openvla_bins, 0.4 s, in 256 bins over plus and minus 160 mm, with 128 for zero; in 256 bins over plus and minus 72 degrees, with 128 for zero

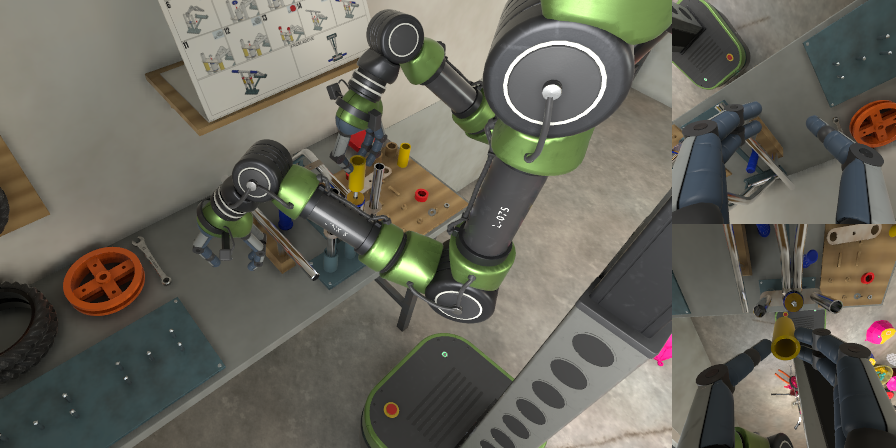R 40 -118 905, 0 64 77, 75 -51 42, 23, tips 0 -21 145, 12 20 146, -12 20 146. L -187 65 883, -4 64 77, -100 3 -7, 49, tips 0 34 146, 12 -32 147, -12 -32 146. Base. Camera 960, 4 -64 -77

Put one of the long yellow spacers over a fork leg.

109 134 132 129 127 129 18 128 128 128 128 128 128 128 128 128 128 128 128 128 128 128 99 128 128 128 128 128 128 128 128 128 128 128 128
